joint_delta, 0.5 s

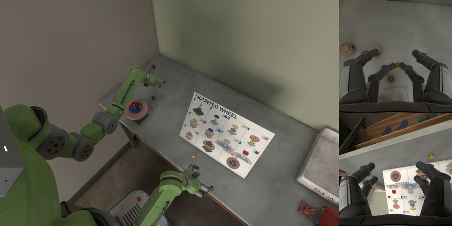R joints -6 -47 62 105 135 107 68, 453 -210 121, 54 -14 -83, 18 98 -5, 90, tips 19 -53 146, 18 53 146, -18 53 147, -18 -53 147. L joints 21 17 44 46 30 -82 103, 713 415 118, 60 12 -79, 20 -98 0, 73, tips 18 44 146, 18 -45 147, -18 -6 146, -18 17 150. Torso joints 739. Base. Camera 245 -336 1017, 33 47 -82, 74 -66 -8

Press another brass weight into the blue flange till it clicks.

R498501501499498501501500t500500500i500501500m500500500r500501500 L501503498498500501499499t500500500i500500500m500514493r500485495 B479392557
